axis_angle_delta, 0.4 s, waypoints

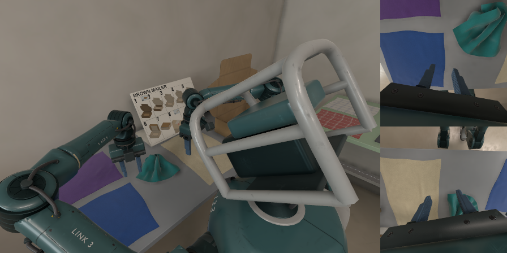R 408 -137 159, 0 0 -100, -25 97 0, 59. L 483 95 132, -1 0 -100, -29 -96 0, 41. Base. Camera -46 271 624, 65 -56 -52, -66 -75 -2

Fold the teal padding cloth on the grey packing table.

right position: 0.0 0.0 0.0
left position: 7.6 -6.0 -8.2; rotation: -0.09 -0.14 -0.99 2.4; gripper: 3.0
base: 0.0 0.0 0.0
